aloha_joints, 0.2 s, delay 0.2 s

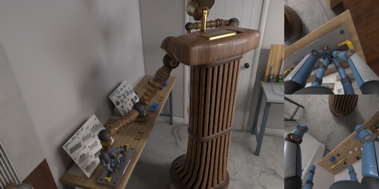R joints 62 104 -78 131 109 -90 25, 498 -229 531, 0 0 -100, 71 71 -1, 195, tips 0 -110 179, 109 0 179, 0 109 179, -109 0 179. L joints 74 36 53 77 -28 -99 -154, -96 869 84, 0 0 -100, -88 47 0, 15, tips 0 18 179, 16 1 178, 0 -17 179, -16 0 178. Torso joints 528. Base. Camera -1193 1048 1195, 82 -35 -46, -43 -90 -8
[1.287, 0.623, 0.922, 1.344, -0.488, -1.729, -2.685, 0.08, 0.000, 0.018, 0.179, 0.016, 0.001, 0.178, 0.000, -0.017, 0.179, -0.016, 0.000, 0.178, 1.087, 1.818, -1.358, 2.282, 1.895, -1.570, 0.435, 1.00, 0.000, -0.110, 0.179, 0.109, 0.000, 0.179, 0.000, 0.109, 0.179, -0.109, 0.000, 0.179, 0.528, 0.000, 0.000, 0.000]

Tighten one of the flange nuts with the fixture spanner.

[1.249, 0.657, 1.003, 1.351, -0.548, -1.718, -2.423, 0.11, 0.000, 0.021, 0.178, 0.021, 0.000, 0.178, 0.001, -0.021, 0.178, -0.021, 0.000, 0.178, 1.087, 1.819, -1.357, 2.281, 1.897, -1.571, 0.434, 1.00, 0.000, -0.110, 0.179, 0.109, 0.000, 0.179, 0.000, 0.109, 0.179, -0.109, 0.000, 0.179, 0.527, 0.000, 0.000, 0.000]
